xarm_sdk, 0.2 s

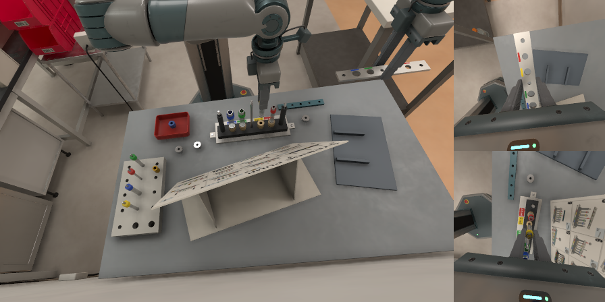R 607 29 156, 0 0 -100, 97 -25 0, 19. L 671 359 206, -1 0 -100, 97 -25 -1, 36. Camera 992 -161 659, -47 6 -88, 32 94 -10
right.set_servo_cartesian([606.7, 28.7, 156.2, 179.9, 0.2, 75.4])
right.set_gripper_position(128)
left.set_servo_cartesian([671.0, 359.3, 206.5, -179.6, -0.1, 75.6])
left.set_gripper_position(236)

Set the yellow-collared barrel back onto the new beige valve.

right.set_servo_cartesian([606.6, 28.7, 129.3, 179.8, 0.0, 75.5])
right.set_gripper_position(0)
left.set_servo_cartesian([670.7, 359.6, 206.8, -179.7, 0.0, 75.6])
left.set_gripper_position(0)
